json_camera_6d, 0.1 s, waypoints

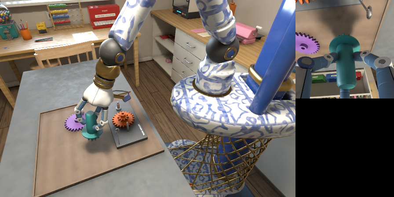R -190 78 590, -38 81 44, -17 41 -90, 30, tips 0 -23 146, 21 12 146, -19 11 145. Base. Camera 570, 0 -78 -63
{"arm": {"position": [-0.190, 0.078, 0.590], "rotation": [0.910, 0.415, 0.021, -0.167, 0.410, -0.896], "gripper": 0.030, "thumb": [0.000, -0.023, 0.146], "index": [0.021, 0.012, 0.146], "middle": [-0.019, 0.011, 0.145]}, "base": [0.000, 0.000, 0.000]}

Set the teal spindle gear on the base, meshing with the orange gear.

{"arm": {"position": [-0.170, 0.048, 0.579], "rotation": [0.910, 0.413, 0.020, -0.167, 0.411, -0.896], "gripper": 0.016, "thumb": [0.000, 0.003, 0.132], "index": [-0.010, -0.006, 0.125], "middle": [0.010, -0.005, 0.126]}, "base": [0.000, 0.000, 0.000]}
